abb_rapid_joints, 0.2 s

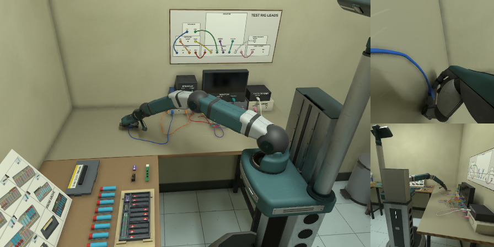R joints 44 75 46 9 -49, 644 -579 820, -5 -59 -81, 99 -11 3, 13, tips 17 27 106, 17 67 108, 6 43 74. Torso joints 606. Base. Camera 481 767 1633, -10 -85 -51, -99 11 2
MoveAbsJ [43.7,74.8,45.6,8.6,-49.2], vmax, fine, tool0;
g_MoveTo 13.0;
Set_thumb [16.9,27.1,106.3];
Set_index [17.3,67.0,107.9];
Set_middle [6.4,43.4,74.0];
Set_torso [606.1];
Set_base [0.0,0.0,0.0];

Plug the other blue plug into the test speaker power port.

MoveAbsJ [43.7,74.9,45.6,8.6,-49.2], vmax, fine, tool0;
g_MoveTo 5.6;
Set_thumb [17.9,32.1,106.3];
Set_index [18.3,62.0,107.9];
Set_middle [6.4,43.4,74.1];
